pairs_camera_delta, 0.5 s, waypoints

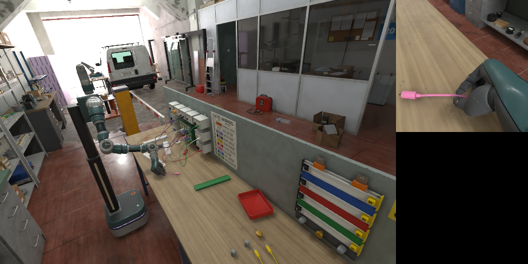R -257 315 1453, 65 73 20, -29 48 -83, 0, tips 16 37 124, 17 54 126, 6 44 68, -10 41 60, -21 41 53. Base. Camera 1763, -11 -89 -44

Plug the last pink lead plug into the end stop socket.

position x=+0 y=+0 z=+0 grip=+15 thumb thumb_x=-1 thumb_y=-12 thumb_z=+0 index index_x=-2 index_y=+14 index_z=-1 middle middle_x=+0 middle_y=+0 middle_z=+7 ring ring_x=+0 ring_y=-1 ring_z=+6 little little_x=+0 little_y=-1 little_z=+6
